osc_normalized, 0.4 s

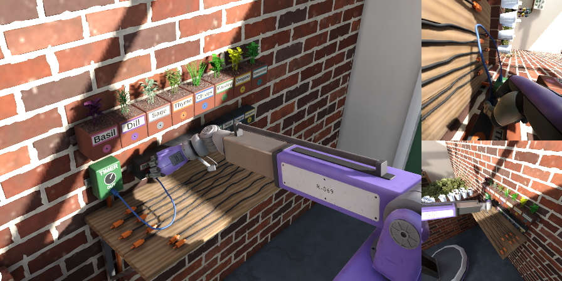R 831 25 88, 80 10 -59, -11 99 1, 0, tips 24 48 116, 14 74 123, 7 33 70, -8 29 64, -18 31 57. Base. Camera -41 696 878, 58 -62 -53, -73 -68 0

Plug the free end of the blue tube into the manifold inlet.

[-0.084, 0.023, 0.019, -0.016, 0.209, -0.170, 1.00, 0.001, 0.004, -0.006, 0.000, -0.008, 0.000, 0.000, 0.000, 0.000, 0.000, 0.000, 0.000, 0.000, 0.000, 0.000, 0.000, 0.000, 0.000]
